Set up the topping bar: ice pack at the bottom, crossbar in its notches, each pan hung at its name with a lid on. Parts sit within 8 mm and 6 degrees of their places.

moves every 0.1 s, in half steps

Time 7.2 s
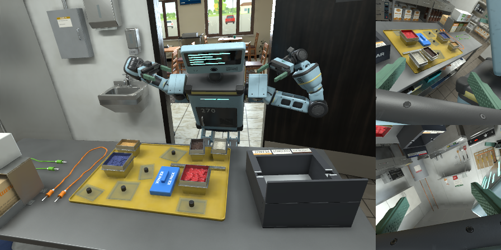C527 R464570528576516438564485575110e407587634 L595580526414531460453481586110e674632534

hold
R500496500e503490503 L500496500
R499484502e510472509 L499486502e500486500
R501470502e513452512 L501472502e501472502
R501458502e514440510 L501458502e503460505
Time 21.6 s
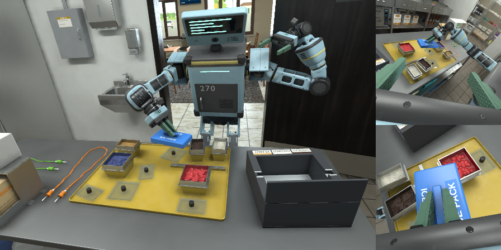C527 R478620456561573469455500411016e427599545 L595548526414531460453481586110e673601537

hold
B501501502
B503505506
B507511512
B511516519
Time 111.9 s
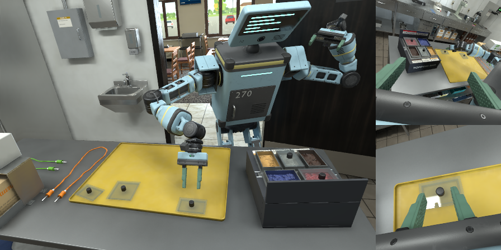C527 R493648404488575435402499518043e453595500 L657548519437531429422481560110e725601561

R502500501
R504502501
hold
hold
hold
R495514482498504499500
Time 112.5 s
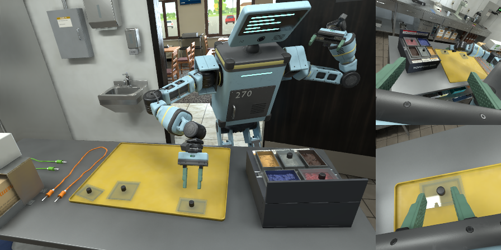C527 R493649404488575435402499518043e453595499 L657548519437531429422481560110e725601561

R491532464498508501500
R493548467
R496552478
R496546491e511512491
R498530499
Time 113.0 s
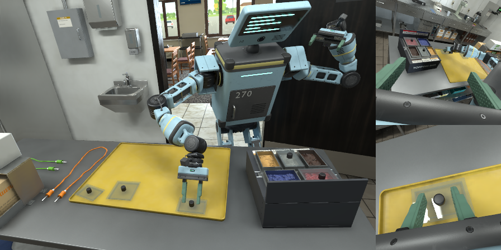C527 R492660397485575435402499521043e458600495 L657548519437531429422481560110e725601561

R500514500
hold
hold
hold
R500500500500500500470
hold
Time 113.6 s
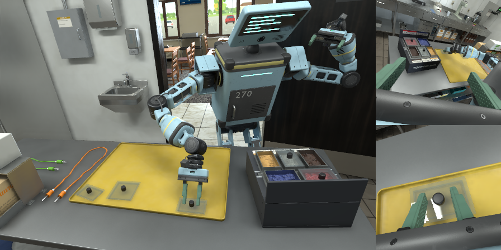C527 R492662397485574435402499521034e458600495 L657548519437531429422481560110e725601561

hold
hold
hold
hold
R502484501500500500493
R502458501
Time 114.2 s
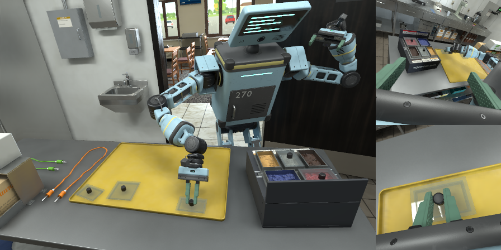C527 R492660397485574435402499521019e458600495 L657548519437531429422481560110e725601561

R510432503500498500500
R529416506500492500500
R550412507500482500504
R568424510500472500500
R576440510500466500500e502476492
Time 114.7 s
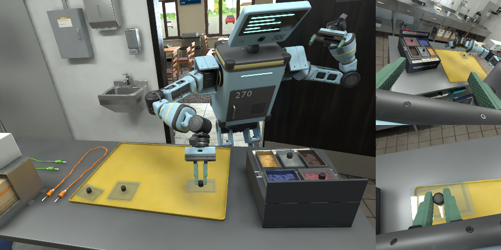C527 R504639399495574433400499505019e456594495 L657548519437531429422481560110e725601561

R580452512500464500500
R582458512500462500500
R584464513500462500500
R584466513500462500500
R586470513501462498500
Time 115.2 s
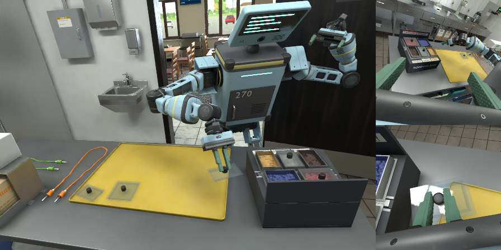C527 R527628402519575436405498470019e459590491 L657548519437531429422481560110e725601561

R585472515501464498500e520490479
R587474516498464499500e523488475
R587476516498462499500
R585478515500462500500
R585474515500464500500
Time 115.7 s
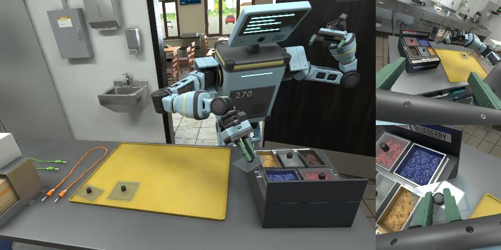C527 R550621406540574446421499439019e467588484 L657548519437531429422481560110e725601561

R586476518500464500500
R586476519500462500500
R584476519500462500500
R584476519500464500500e550490470
R585476517499464498500e554490471
